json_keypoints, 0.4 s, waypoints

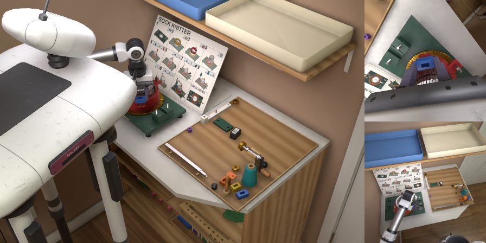R 593 108 133, -1 0 -100, -65 76 1, 39. Base. Camera -428 -785 1179, 62 42 -66, 55 -84 -2
{"arm": {"points": [593.5, 107.6, 252.9, 612.1, 85.3, 132.7, 573.7, 130.3, 133.0]}, "base": [0.0, 0.0, 0.000]}

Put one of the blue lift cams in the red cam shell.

{"arm": {"points": [593.1, 106.7, 247.5, 599.1, 98.9, 127.5, 586.0, 114.1, 127.5]}, "base": [-0.5, -0.2, 0.000]}
